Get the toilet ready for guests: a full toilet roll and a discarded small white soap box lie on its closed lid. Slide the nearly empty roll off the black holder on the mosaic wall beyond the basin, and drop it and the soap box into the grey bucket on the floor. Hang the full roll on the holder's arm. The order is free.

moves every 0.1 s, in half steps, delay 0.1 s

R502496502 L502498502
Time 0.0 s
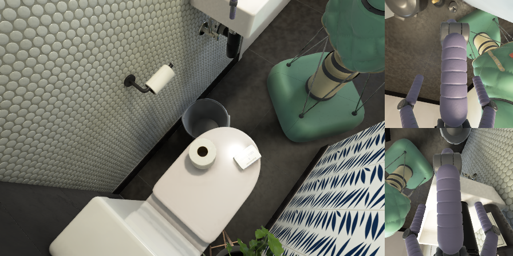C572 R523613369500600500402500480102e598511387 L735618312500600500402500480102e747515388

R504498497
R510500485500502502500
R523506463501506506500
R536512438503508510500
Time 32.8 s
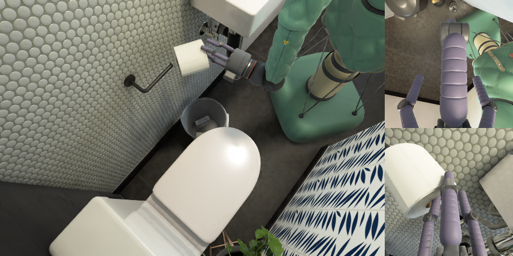C572 R503664374414490550524405522036e563584359 L735618312500600500402500480102e747515388

R473496494500498500500
R467498490
R463496487496498499500
R460496483492498499500
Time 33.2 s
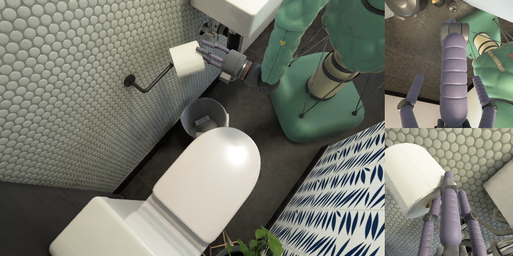C572 R499664373414490549523405522036e562585359 L735618312500600500402500480102e747515388

R459496487490492497500
R459496493490486497500
R460496501490476497500
R459496505490468497500
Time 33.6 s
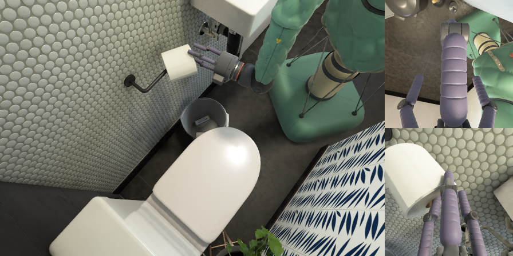C572 R491664370411494545520406528036e561584359 L735618312500600500402500480102e747515388

R459498505490468497500
R462498501492472497500
R468500498492478497500
R476500497494484497519
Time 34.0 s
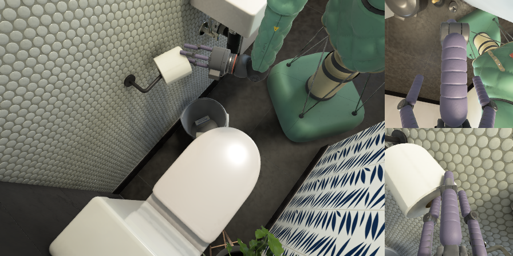C572 R484665370405498530513407535036e559581365 L735618312500600500402500480102e747515388

R486498500
R494498501
hold
hold
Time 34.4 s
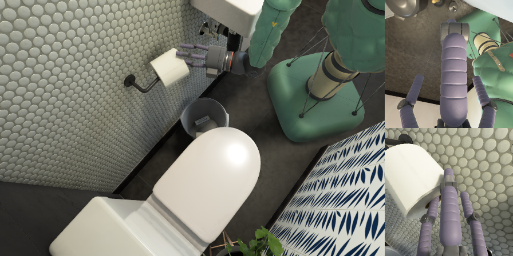C572 R481665370403500525510408538052e558580367 L735618312500600500402500480102e747515388

hold
hold
R509500505498500502500
R517502508
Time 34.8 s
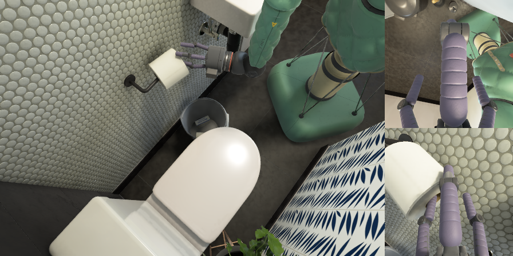C572 R481665370403500525510408538055e558580367 L735618312500600500402500480102e747515388

R526500514494502501500
R530490518492506503500
R520472519488508502500
R502460518487508504500
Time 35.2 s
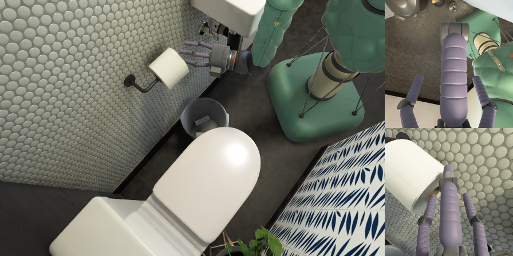C572 R485665372403500526511409541055e559580368 L735618312500600500402500480102e747515388

R477460505487506504500
R459474491492506503500
R447486477494504501500
R442492468496502501500
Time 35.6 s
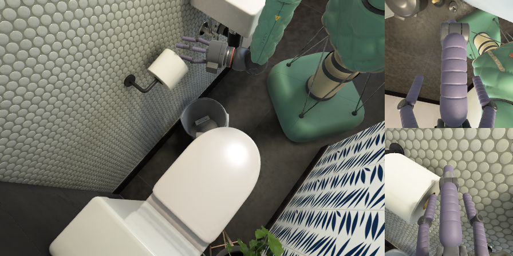C572 R481660372405500530515412546055e560576368 L736618312500600500402500480102e747515388

R448494469496502501500
R459496476
R476496487
R489496494
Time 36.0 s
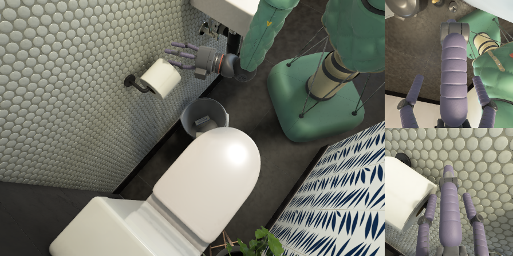C572 R474660368405499531516413547055e558578366 L735618312500600500402500480102e747515388

hold
hold
hold
R514498500
R531496496500500500540
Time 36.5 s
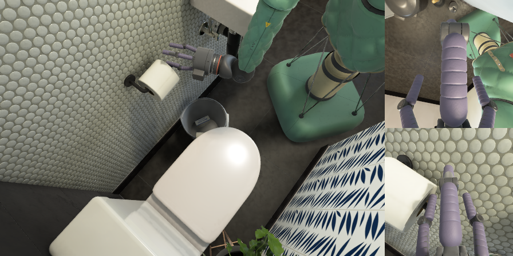C572 R472660367405499531516413547055e557579365 L735618312500600500402500480102e747515388

R562496488500500500540
R590496478500500500540
R605496466500500500540
R608496458500500500540
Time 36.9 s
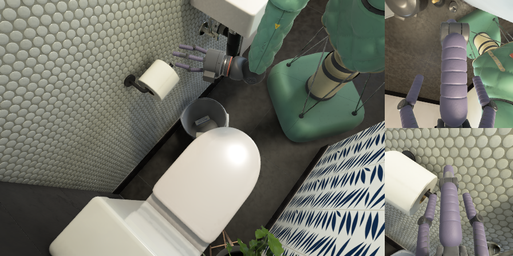C572 R482660364405500531515413547056e560577364 L735618312500600500402500480102e747515388

R588496461500500502540
R562496472500500502527
R536498485
hold
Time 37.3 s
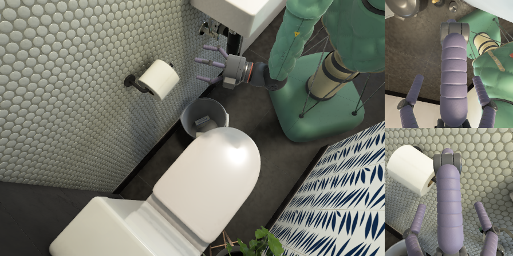C572 R496660358405500530515413548102e565575359 L736618312500600500402500480102e747515388

hold
hold
hold
hold
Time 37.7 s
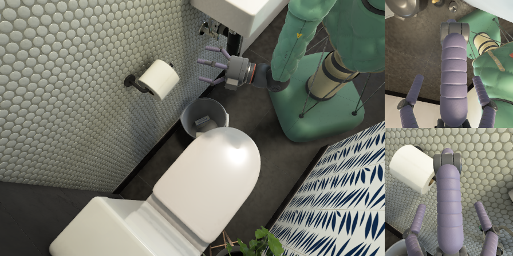C572 R497660357405500531516413548102e566575358 L735618312500600500402500480102e747515388

hold
hold
hold
hold
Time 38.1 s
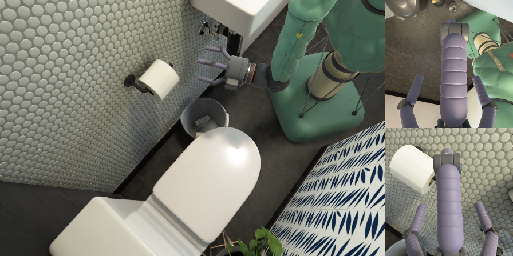C572 R497660357405500531516413548102e566576358 L735618312500600500402500480102e747515388

hold
hold
hold
hold
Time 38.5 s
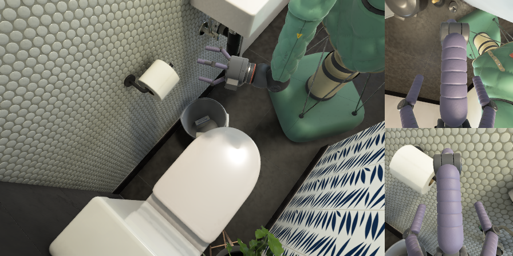C572 R497660357405499531516413548102e566576358 L735618312500600500402500480102e747515388

done
